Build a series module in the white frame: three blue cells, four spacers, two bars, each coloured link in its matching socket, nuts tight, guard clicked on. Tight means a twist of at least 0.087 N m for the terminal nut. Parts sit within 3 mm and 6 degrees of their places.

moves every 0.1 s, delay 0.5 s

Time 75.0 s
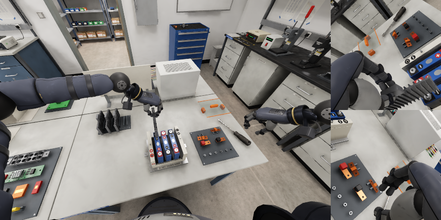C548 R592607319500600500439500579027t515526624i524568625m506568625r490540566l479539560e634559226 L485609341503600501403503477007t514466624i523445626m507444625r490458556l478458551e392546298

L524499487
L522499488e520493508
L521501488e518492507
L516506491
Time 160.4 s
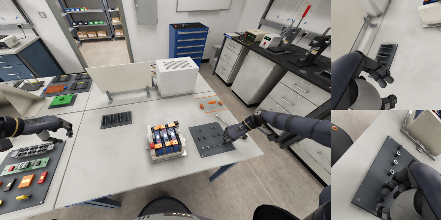C548 R593662332500600500402500478003t515533623i516560624m506543573r490540565l479539558e622566280 L392607310500600499447500415019t515470624i524436625m507436625r490460566l478461560e360559214

Rt500502501i500499501m500500501r500500501
Rt500497501i500503501
Rt500504499i500496499m500500499r500500499l500500499
R500498500t500502500i500498500m499500500r500500501l499500500
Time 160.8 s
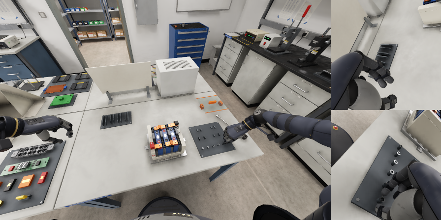C548 R593662332500600500403501478006t515531624i516562625m506543574r490540566l478539559e622566280 L392607310500600499447500415019t515470624i524436625m507436625r490460566l478461560e360559214

R498490500500501500500t500503501i500498501r500500501
R493481500500503500500t500499500i500501500m500500501r500500501l500500501
R479476502500511500500t500504498i500497498m500500499r500500498l501500499
R464474503500519500500t501508497i501493497m501500497r500500497l501501497e509484488
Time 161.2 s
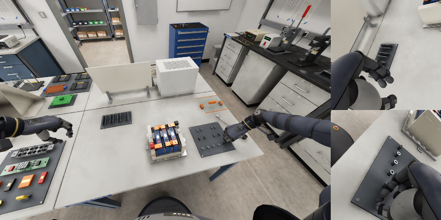C548 R593662332501600500403501477003t515534624i516561625m506543574r490540566l479539559e622566280 L392607310500600499447500415019t515470624i524436625m507436625r490460566l478461560e360559214

R452475504500524501500t501509497i501492497r500500497e507483491
R446478505500527501500m500500497r500500497l501500497
R447481505500527500500m500500497r500500497l501500498
R451483504500525500500m500500497r500500497l500500498e496483510
